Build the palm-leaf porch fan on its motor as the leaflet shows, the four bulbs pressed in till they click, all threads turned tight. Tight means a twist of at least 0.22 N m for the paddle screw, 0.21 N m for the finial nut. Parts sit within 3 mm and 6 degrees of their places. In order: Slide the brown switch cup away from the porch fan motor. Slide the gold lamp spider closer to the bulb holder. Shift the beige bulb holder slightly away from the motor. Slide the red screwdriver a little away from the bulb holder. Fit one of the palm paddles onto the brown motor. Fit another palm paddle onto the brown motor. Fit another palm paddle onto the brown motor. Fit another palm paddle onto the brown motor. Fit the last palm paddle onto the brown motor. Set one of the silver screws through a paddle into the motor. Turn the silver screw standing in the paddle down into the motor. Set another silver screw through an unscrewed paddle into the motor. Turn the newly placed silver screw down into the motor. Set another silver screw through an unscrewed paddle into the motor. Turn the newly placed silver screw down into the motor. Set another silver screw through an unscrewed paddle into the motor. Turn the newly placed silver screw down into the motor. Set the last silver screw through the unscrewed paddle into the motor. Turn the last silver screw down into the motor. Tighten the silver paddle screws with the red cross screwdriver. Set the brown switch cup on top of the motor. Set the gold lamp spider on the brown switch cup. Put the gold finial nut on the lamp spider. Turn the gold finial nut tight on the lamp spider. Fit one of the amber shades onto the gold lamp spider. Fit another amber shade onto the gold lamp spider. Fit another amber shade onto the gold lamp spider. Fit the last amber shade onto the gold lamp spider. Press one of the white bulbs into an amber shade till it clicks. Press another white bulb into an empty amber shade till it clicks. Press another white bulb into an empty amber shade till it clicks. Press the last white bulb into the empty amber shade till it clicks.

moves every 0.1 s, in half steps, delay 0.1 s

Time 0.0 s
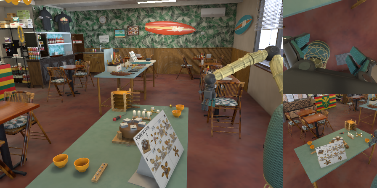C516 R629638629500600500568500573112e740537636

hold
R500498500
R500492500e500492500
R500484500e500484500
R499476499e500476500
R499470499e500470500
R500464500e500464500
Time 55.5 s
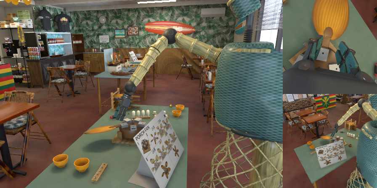C516 R458636602461591485463499593052e557502651

R518470613e556508604
R515482618e559516601
R515488618
R518492618
R517490620
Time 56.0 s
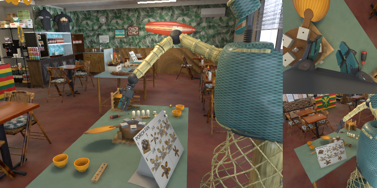C516 R463631633462591485463500593054e573506677

R517490623e564534584
R518492621
R518494621
R517492620501502501500
R517492617503510503500e550514544
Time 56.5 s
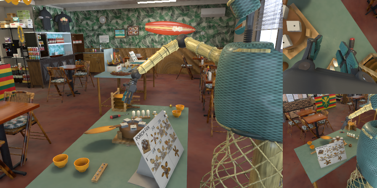C516 R468629667461591485463500593054e590514697

R517490617506518503500e542502531
R517490620507524501500e538492521
R517490623507526501500
R517492620507526501500
R517492620509526503500
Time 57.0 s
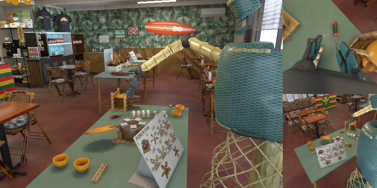C516 R473627700458591498483494598054e600513703

R517490620509526503500e517492508
R517490620507526501500e514500508
R518496621508524500500e512506508
R517500620508522500500e506512508
R517512614508526500500e493514502
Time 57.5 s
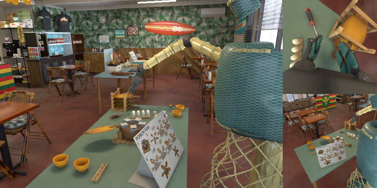C516 R478625734458590513506488599054e604514706

R516524606508528500500
R510536575508524500500
R504544542506516500500
R499538518
R495524506503502500500
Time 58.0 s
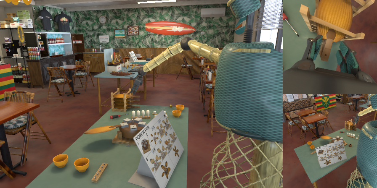C516 R480635752462589524523484596054e599520705

R496510499
R497502497
hold
hold
R497514500
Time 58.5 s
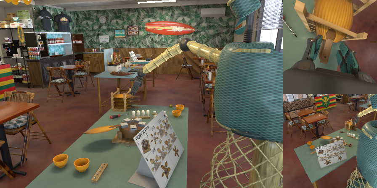C516 R480636752462589525523483596054e597521705

R493528502500502500500
R490534505
R489528506
R494516503
R499504499
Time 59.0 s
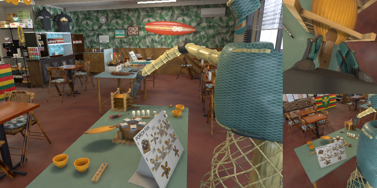C516 R478644754463589525524483596054e594527704

R499496499500500500500
R500496497500500500460
R500498497500500500460
R500498500500500500460
R500498500500500500462
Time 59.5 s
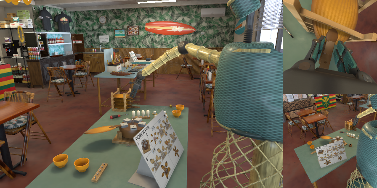C516 R477643753463589525524483596027e594527704

Re504504504
hold
hold
hold
R514494494
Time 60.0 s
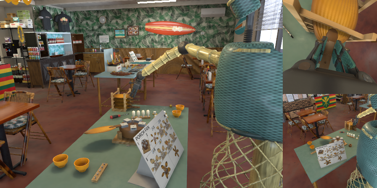C516 R477643754463589525524483596027e594527704

R534490490
R565488484
R590492477e554438512
R604494471e558432511
R609498471
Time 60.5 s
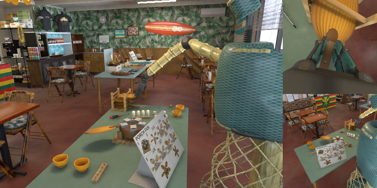C516 R496642749462589526524483595027e605513706

R609498471
R611498469e535428483
R604492471
R594486476
R560456482
